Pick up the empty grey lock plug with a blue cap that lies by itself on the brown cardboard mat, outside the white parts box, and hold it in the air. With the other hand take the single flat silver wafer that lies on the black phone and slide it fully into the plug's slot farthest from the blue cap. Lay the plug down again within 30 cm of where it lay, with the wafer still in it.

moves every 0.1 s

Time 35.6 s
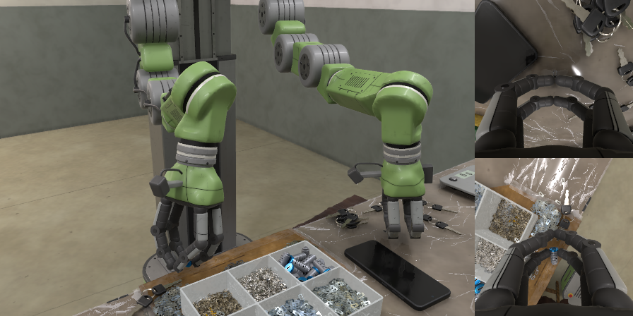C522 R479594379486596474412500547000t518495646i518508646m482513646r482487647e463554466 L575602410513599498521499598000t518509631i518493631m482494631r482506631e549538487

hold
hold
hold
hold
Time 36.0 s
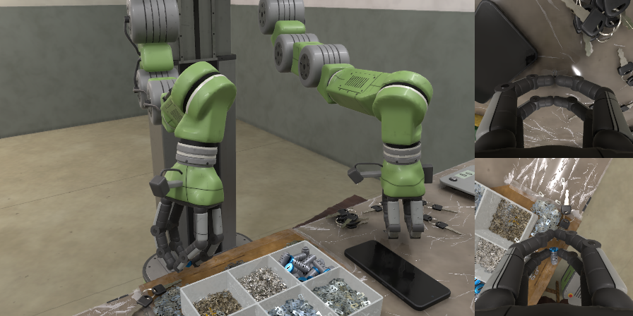C522 R479594379486596474412500547000t518495646i518508646m482513646r482487647e463554466 L575602410513599498521499598000t518509631i518493631m482494631r482506631e549538487

hold
hold
hold
hold
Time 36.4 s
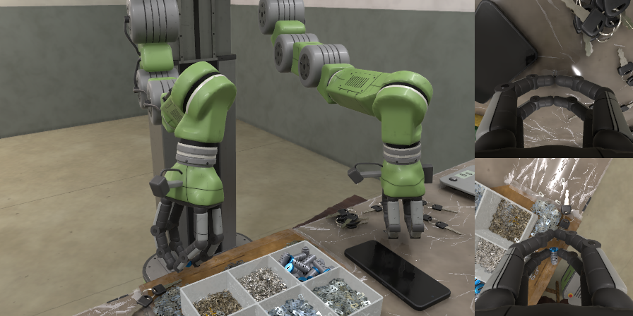C522 R479594379486596474412500547000t518495646i518508646m482513646r482487647e463554466 L575602410513599498521499598000t518509631i518493631m482494631r482506631e549538487

hold
hold
hold
hold
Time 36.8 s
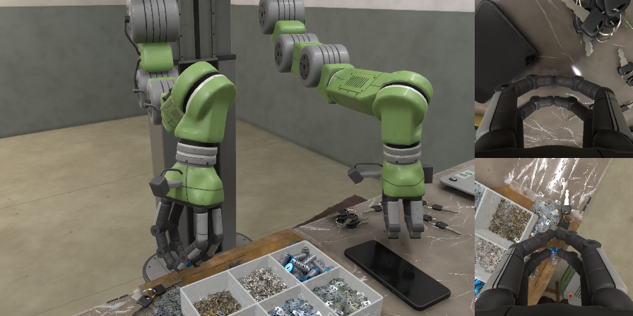C522 R479594379486596474412500547000t518495646i518508646m482513646r482487647e463554466 L575602410513599498521499598000t518509631i518493631m482494631r482506631e549538487

hold
hold
hold
hold
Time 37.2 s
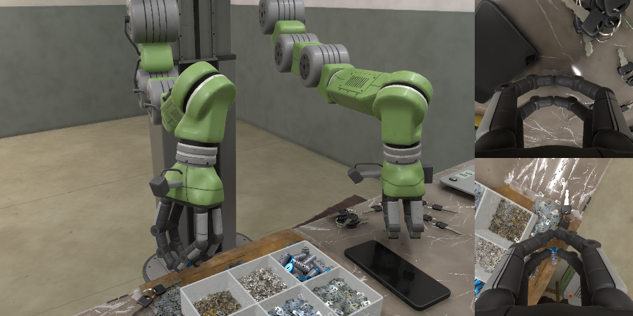C522 R479594379486596474412500547000t518495646i518508646m482513646r482487647e463554466 L575602410513599498521499598000t518509631i518493631m482494631r482506631e549538487

hold
hold
hold
hold
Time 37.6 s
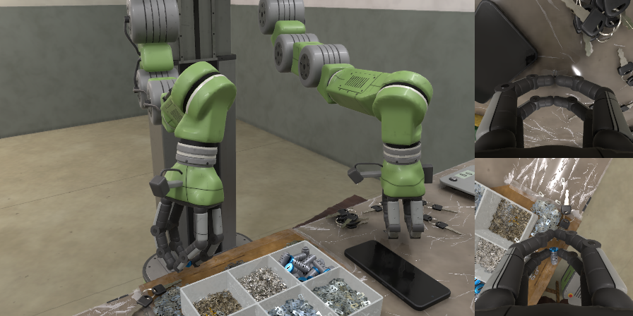C522 R479594379486596474412500547000t518495646i518508646m482513646r482487647e463554466 L575602410513599498520499598000t518509631i518493631m482494631r482506631e549538487

hold
Rt500503499i500496499
hold
Ri500496498
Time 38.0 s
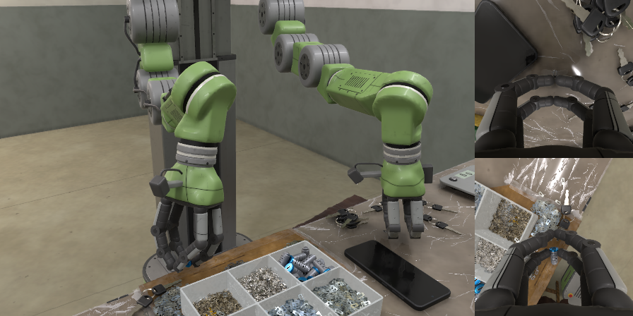C522 R479594379486596474412500547000t518495646i518508647m482513646r482487647e463554466 L575602410513599498520499598000t518509631i518493631m482494631r482506631e549538487

hold
hold
hold
Rt500502499
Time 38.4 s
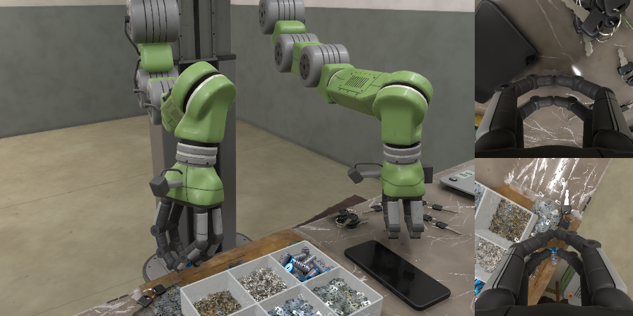C522 R479594379486596474412500547000t518495646i518508646m482513646r482487647e463554466 L575602410513599498521499598000t518509631i518493631m482494631r482506631e549538487

hold
hold
R502498502500499500500 L499497503498502499500
R504497502500498500500 L498496504496503498500
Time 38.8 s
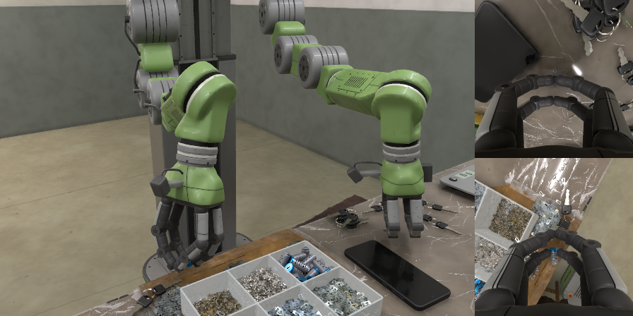C522 R479594379486596474412500547000t518495646i518508646m482513646r482487647e463554466 L575602410514599497521500598000t518509631i518493631m482494631r482506631e549539488

R508494504501496500500 L495494507493505496500
R512492505501494500500 L493490508491507494500
R516490506501492500500 L491488510489508492500
R518490506502491500500 L489486511487510491500
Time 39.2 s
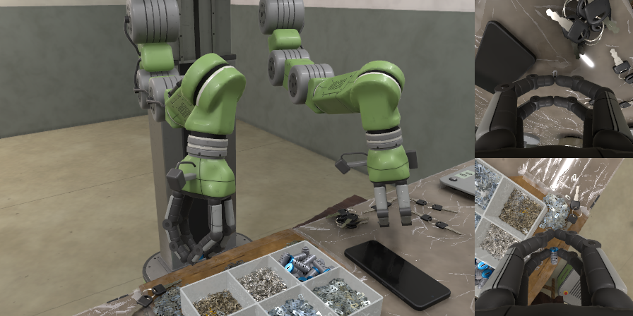C522 R485591381488596475408499538000t518495646i518508646m482513646r482487647e465552466 L572598413522596480532512594000t518509631i518493631m482494631r482506631e544551498

R519489506502491499500 L489486512486510491500
R519489506502491499500 L489486511486510491500
R519489507502491500500 L489487510486511491500
R519490507502491500500 L490487511486511491500
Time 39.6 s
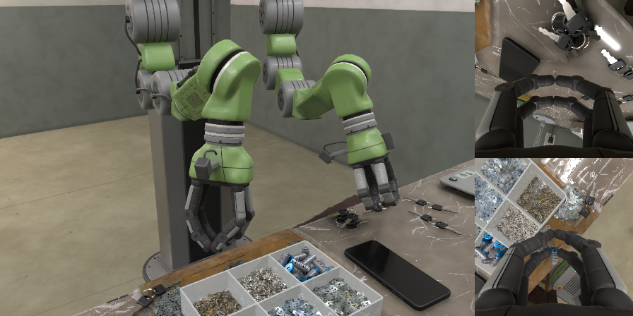C522 R493587383492597477403498526000t518495646i518508646m482513646r482487647e467549465 L568592416528586458549525584000t518509631i518493631m482494631r482506631e539564512

R519490506502491500500 L491487511486510491500
R519489506502491499500i500497499 L490486511486510491500
R518490507502491499500 L489486510486510491500
R519490507501491500500 L489487510486510491500
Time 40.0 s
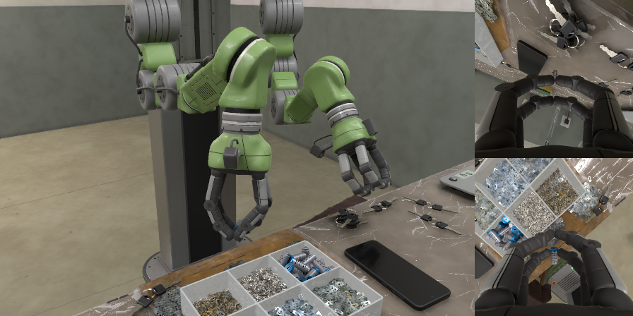C522 R501583385496598478401498513000t518495646i518508646m482513646r482487647e470545465 L564586420530572437563534570000t518509631i518493631m482494631r482506631e536574526

R520492508501491500500 L488487509486510490500
R520493509502491500500 L486488508487509489500
R520496512502491499500 L482488507488508487500
R521496512502492499500 L479488505488506486500
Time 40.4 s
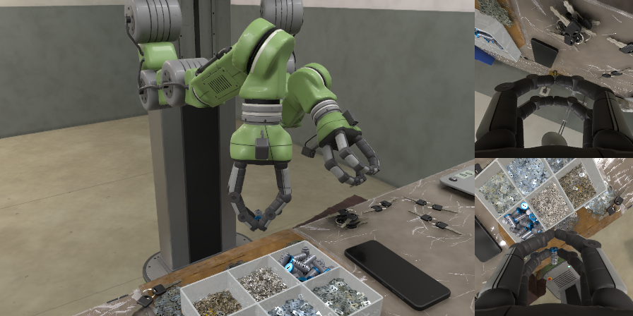C522 R508581388498598480400498502000t518495646i518508646m482513646r482487647e473543465 L559581422532556423575534556000t518509631i518493631m482494631r482506631e533580539

R521497513502492500500 L476487504488505485500
R521497513502492500500 L476487503488504484500
R521497513502491499500 L476488503489504484500
R521497512501491499500 L476488502489504484500
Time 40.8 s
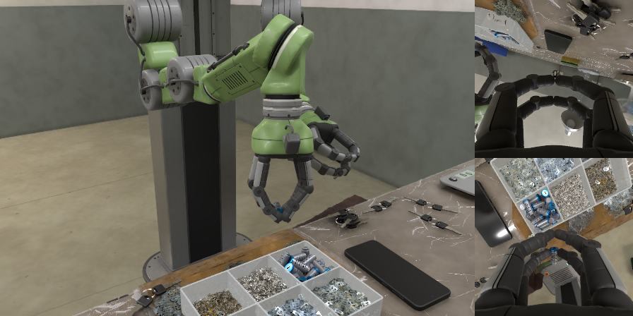C522 R518580393501599483401499488000t518495646i518508646m482513646r482487647e476541465 L548575423537532413586524545000t518509631i518493631m482494631r482506631e530585548

R521497512501492500500 L475488501488505484500
R521498513502492500500 L475490499488505484500
R521497513502492500500 L475492494489504484500
R521498513502492499500 L474495489489504484500
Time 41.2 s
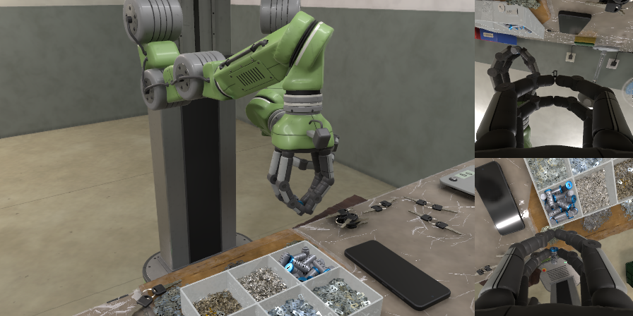C522 R527580398502599486403499477000t518495646i518508646m482513646r482487647e480540466 L538570422536510407592510537000t518509631i518493631m482494631r482506631e529588552

R519497511502492499500 L476499484490504486500
R516498510501493500500 L480500481492504489500
R511498507501495500500 L488501481494503492500
R507499505 L495501483
